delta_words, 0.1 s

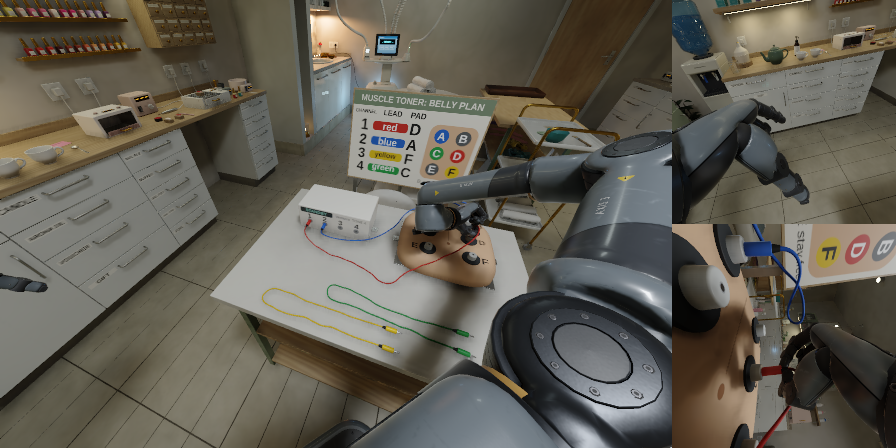R 444 476 506, 78 58 -21, 47 -35 81, 0, tips 15 39 105, 24 52 109, 6 44 67, -13 41 60. L -564 329 224, 6 88 48, 97 6 -22, 71, tips 17 13 122, 29 -105 124, 6 -44 75, -13 -40 67. Base. Head -27 42. Camera 594, 0 67 74, 100 0 0

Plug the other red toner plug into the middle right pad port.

R down 10 near 2 tipnear 1 open 1t505511495i499486491m500500497r500500498 L right 1 away 2 tipaway 0 open 1t500500500i500500500m500500500r500500500 B500500500 E501500
